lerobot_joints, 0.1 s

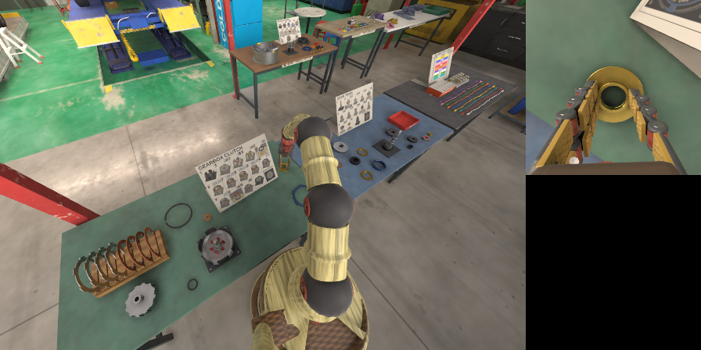R joints 14 45 26 63 0 45 -164, 722 -165 25, 0 0 -100, 50 87 0, 38. Torso joints 309. Base. Camera 51 170 931, 56 -16 -81, -27 -96 0
{"j1.pos": 13.5, "j2.pos": 45.2, "j3.pos": 26.2, "j4.pos": 63.5, "j5.pos": 0.1, "j6.pos": 44.8, "j7.pos": -163.6, "grip.pos": 29, "t1.pos": 308.7, "forward.pos": 0.0, "left.pos": 0.0, "turn_left.pos": 0.0}

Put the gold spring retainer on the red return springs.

{"j1.pos": 13.5, "j2.pos": 45.3, "j3.pos": 26.2, "j4.pos": 63.4, "j5.pos": 0.1, "j6.pos": 44.9, "j7.pos": -163.5, "grip.pos": 21, "t1.pos": 308.6, "forward.pos": 0.0, "left.pos": 0.0, "turn_left.pos": 0.0}
